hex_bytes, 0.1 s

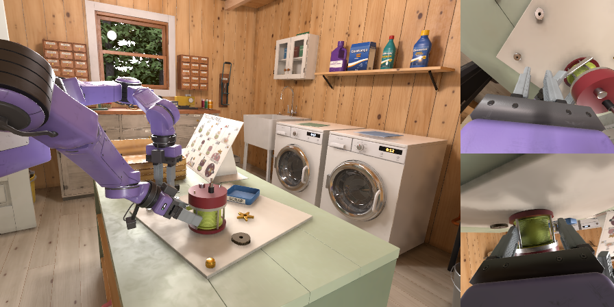R -102 342 681, 70 56 44, -53 0 85, 80. L -189 284 753, 1 100 0, 97 -1 -26, 29. Base. Camera 394, 1 23 97, 100 -4 0

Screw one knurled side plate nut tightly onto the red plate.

80080080080080080041381D7748967F87FE74CB1B800800800
